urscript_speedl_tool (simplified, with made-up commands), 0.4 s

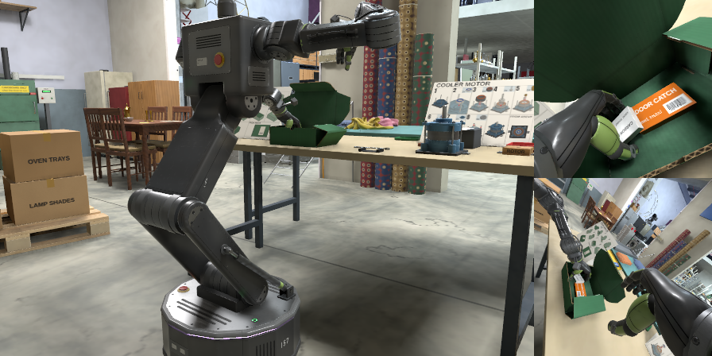R 289 -138 1602, -6 94 34, -17 -35 92, 68, tips 15 5 124, 21 88 125, 4 88 125, -13 89 122, -27 91 109. L 118 170 1868, 8 100 -2, -65 4 -76, 69, tips 15 -2 124, 21 -87 125, 4 -87 125, -12 -87 121, -28 -92 108. Base. Camera 968, 0 18 98, 100 1 0

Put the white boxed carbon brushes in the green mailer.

right: speedl(in_tool([0.000, 0.000, 0.000, 0.00, 0.00, 0.00]), a=5)
right: rq_move(75)
right: set_thumb([0.000, 0.000, 0.000])
right: set_index([0.000, 0.000, 0.000])
right: set_middle([0.000, 0.000, 0.000])
right: set_ring([0.000, 0.000, 0.000])
right: set_little([0.000, 0.000, 0.000])
left: speedl(in_tool([0.002, -0.001, -0.041, 0.00, 0.00, 0.00]), a=5)
left: rq_move(68)
left: set_thumb([0.002, -0.005, 0.003])
left: set_index([0.000, 0.000, 0.000])
left: set_middle([0.000, 0.000, 0.000])
left: set_ring([0.000, 0.000, 0.000])
left: set_little([0.000, 0.000, 0.000])
set_base([0.000, 0.000, 0.000])
